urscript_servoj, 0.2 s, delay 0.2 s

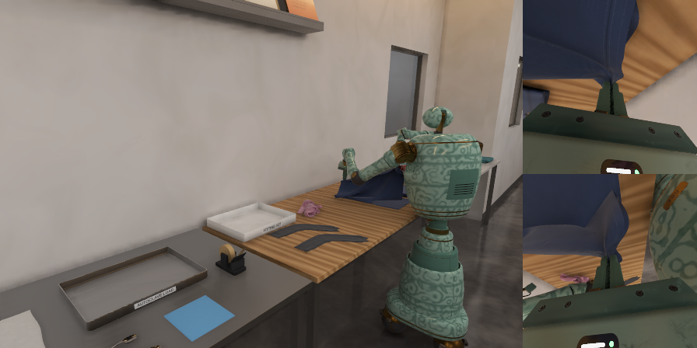R joints 104 6 -82 108 132 -90 7, 301 103 282, -20 31 -93, -85 -53 0, 4. L joints 49 29 -19 87 78 -118 16, 608 309 137, 36 -8 -93, 61 77 17, 3. Torso joints 324. Base. Camera -1578 1435 706, 95 -21 -22, -22 -98 -1
servoj([1.8086, 0.1066, -1.4305, 1.8929, 2.3105, -1.5773, 0.1278]) # right
rq_move(247) # right
servoj([0.8598, 0.5103, -0.3333, 1.5123, 1.3633, -2.0654, 0.2872]) # left
rq_move(249) # left
set_torso([0.324])
set_base([0.000, 0.000, 0.0000])

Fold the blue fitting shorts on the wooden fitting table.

servoj([1.8105, 0.1052, -1.4305, 1.8936, 2.3111, -1.5771, 0.1305]) # right
rq_move(249) # right
servoj([0.8578, 0.5119, -0.3323, 1.5160, 1.3634, -2.0650, 0.2874]) # left
set_base([0.003, -0.004, -0.0003])
